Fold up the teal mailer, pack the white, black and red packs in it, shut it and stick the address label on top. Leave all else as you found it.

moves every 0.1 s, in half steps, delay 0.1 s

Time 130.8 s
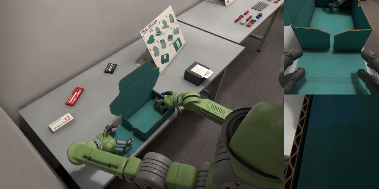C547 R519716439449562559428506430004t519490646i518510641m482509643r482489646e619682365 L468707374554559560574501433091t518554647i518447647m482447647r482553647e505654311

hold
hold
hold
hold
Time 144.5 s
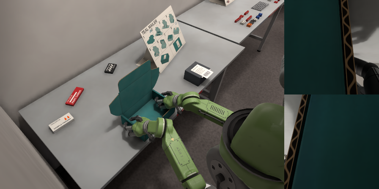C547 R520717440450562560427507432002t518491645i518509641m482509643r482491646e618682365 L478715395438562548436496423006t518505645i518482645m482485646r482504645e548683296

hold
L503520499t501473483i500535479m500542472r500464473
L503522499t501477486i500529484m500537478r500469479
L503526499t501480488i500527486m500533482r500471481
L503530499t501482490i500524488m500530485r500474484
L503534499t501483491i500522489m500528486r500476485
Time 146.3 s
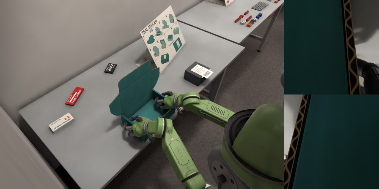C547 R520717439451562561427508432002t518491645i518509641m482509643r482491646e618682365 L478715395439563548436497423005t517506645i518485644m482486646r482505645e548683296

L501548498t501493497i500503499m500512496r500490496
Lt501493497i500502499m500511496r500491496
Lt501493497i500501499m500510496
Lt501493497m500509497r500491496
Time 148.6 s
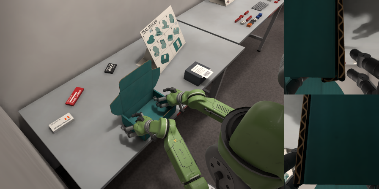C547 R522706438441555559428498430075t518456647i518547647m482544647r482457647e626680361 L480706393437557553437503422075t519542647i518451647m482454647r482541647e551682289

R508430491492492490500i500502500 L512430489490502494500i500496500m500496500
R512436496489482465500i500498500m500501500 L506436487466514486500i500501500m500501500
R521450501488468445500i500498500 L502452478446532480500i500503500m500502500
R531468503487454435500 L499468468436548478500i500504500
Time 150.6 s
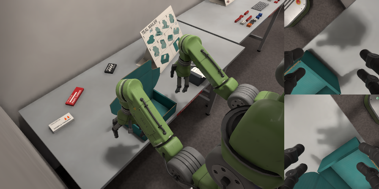C547 R541675442483597520513522403086t518449647i518551647m482551647r482449647e598655384 L474691364492600498405492471090t519553647i518447647m482447647r482553647e529657314

R515388521528500534500 L414516486504410500500
R524390515526500533500 L412514515504408500500
R532390509526498533500 L414512531504406500500
R538390503526498533500 L420510532504404500500
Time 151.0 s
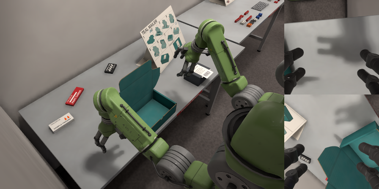C547 R544654446463586535507540409086t518449647i518551647m482551647r482449647e603655382 L458694363495600497436494424090t519553647i518447647m482447647r482553647e517653320

R533422497520500524500 L430506529504404500500
R518464495509500513500 L437504524505404503500
L440506524505406503500
L442508525506406502500
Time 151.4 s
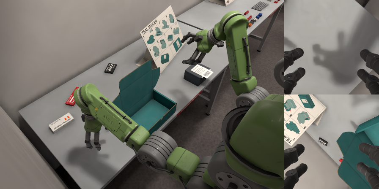C547 R548641446451575544500551414086t518449647i518551647m482551647r482449647e606656381 L442696370499600496508496400090t519553647i518447647m482447647r482553647e505644327

L442506525506404502500
R500500500 L443506523506406502500
L460502518503432502500
L484498506503470502500
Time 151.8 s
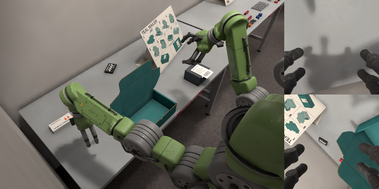C547 R548641446451575544501551414086t518449647i518551647m482551647r482449647e605656381 L432698374501600499561498421090t519553647i518447647m482447647r482553647e495636331

hold
L503496499501500503500
hold
L503498499500500500500
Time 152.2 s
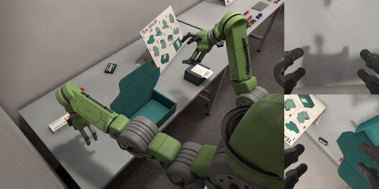C547 R548641446451575544500551414086t518449647i518551647m482551647r482449647e605656381 L431698374500600499566499425090t519553647i518447647m482447647r482553647e495636331

hold
hold
hold
hold
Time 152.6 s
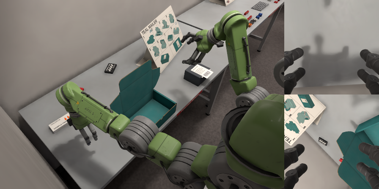C547 R548641446451576544501551414086t518449647i518551647m482551647r482449647e605656381 L431698374500600499566499425090t519553647i518447647m482447647r482553647e495636331

R505496496 L504498498
R505496496 L504498498
hold
hold
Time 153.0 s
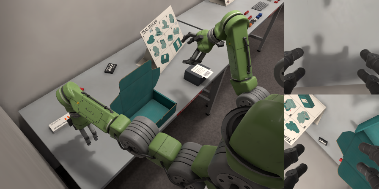C547 R548640446451575544500551414086t518449647i518551647m482551647r482449647e606655381 L431698374500600499566499425090t519553647i518447647m482447647r482553647e495636331

hold
B505500500
B514500500
B524500500
B532500500
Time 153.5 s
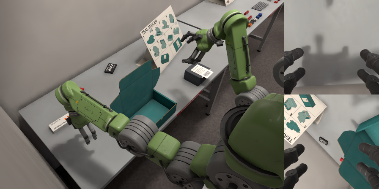C547 R544640449451575544500551414086t518449647i518551647m482551647r482449647e602655385 L427697378500600499566500425090t519553647i518447647m482447647r482553647e491636335

B540500501
B546501501
B551501501
B552500500
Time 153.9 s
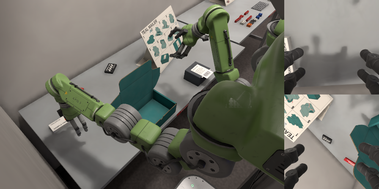C547 R530641462451576544501551414086t518449647i518551647m482551647r482449647e588655397 L413698390500600499567499425090t519553647i518447647m482447647r482553647e477636347

B551500500
R507498497 B548500500
B544500501
B538500501
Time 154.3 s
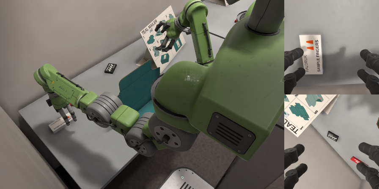C547 R515641476451576544501551414086t518449647i518551647m482551647r482449647e573655411 L398698404500600499567499425090t519553647i518447647m482447647r482553647e463636360

B530501500
B521500500
B511500500
hold
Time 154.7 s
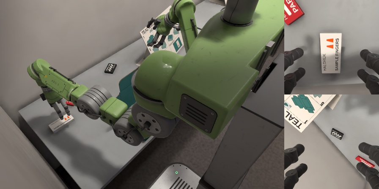C547 R508641482451576544501551414086t518449647i518551647m482551647r482449647e566655417 L391698410500600499567499425090t519553647i518447647m482447647r482553647e456636367

hold
hold
hold
hold
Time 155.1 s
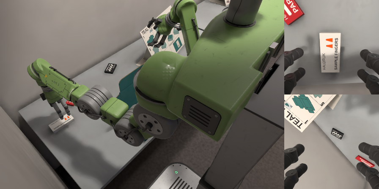C547 R509640481451575544501551414086t518449647i518551647m482551647r482449647e566655417 L392697409500600499567500425090t519553647i518447647m482447647r482553647e456636367

hold
hold
hold
hold
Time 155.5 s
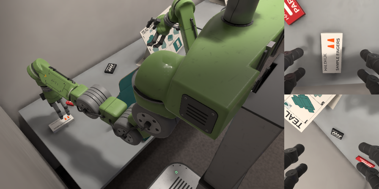C547 R508641482451576544501551414086t518449647i518551647m482551647r482449647e566655417 L391698410500600499567499425090t519553647i518447647m482447647r482553647e456636367

hold
L495528490500498500500t500495500i500502500m500502500r500497500
L486560484t500494500i500504500m500504500r500495500
L484576480502496501500
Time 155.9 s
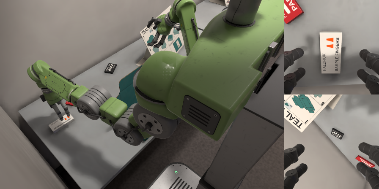C547 R509640482451575544501551414086t518449647i518551647m482551647r482449647e566655417 L390705408500600499567499426083t519548647i518449647m482449647r482550647e454638366

L486568481502496501500i500504500m500504500r500495500
L492558486i500504500m500504500r500495500
L496544491i500504500m500504500r500495500
L500538496t500499500i500504500m500504500r500495500
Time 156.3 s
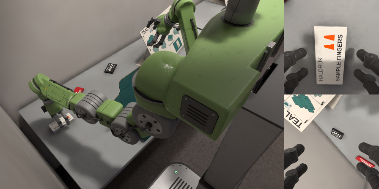C547 R509640481451575544501551414086t518449647i518551647m482551647r482449647e566655417 L387717405501600500569499427078t519547647i518454647m482453647r482545647e452642366

L503532499t500497500i500504500m500504500r500495500
L503520499i500504500m500504500r500495500
Lt500497500i500505500m500504500r500495500
Lt500497500i500505500m500504500r500495500
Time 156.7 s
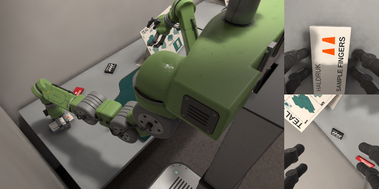C547 R509640482451576544501551414086t518449647i518551647m482551647r482449647e566655417 L387721406500600500569500427069t519544647i518458647m482458647r482539647e452643366

Lt500496500i500505500m500505500r500495500
L503498499t500495500i500505500m500505500r500495500
Lt500495500i500505500m500505500r500495500
Lt500495500i500505500m500505500r500495500
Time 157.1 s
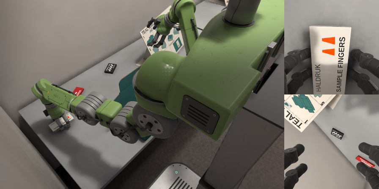C547 R509640481451575544501551414086t518449647i518551647m482551647r482449647e566655417 L388721406500600500569500427059t519538647i518464647m482463647r482533647e452643366

Lt500495500i500505500m500505500r500495500
Lt500495500i500505500m500506500r500499500
Lt500494500i500500499m500500499
L504494498t500499499i500501499m500501499
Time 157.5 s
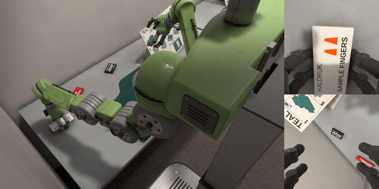C547 R509640482451576544501551414086t518449647i518551647m482551647r482449647e566655417 L388721406500600500569500427052t519534647i518465647m482465647r482534647e452643366

L504470498t500495498i500508498m500508498r500491498
L503442499t500491498i500517497m500516497r500485497
L509414496502500501500t500487497i500520496m500520496r500481495
L524404492
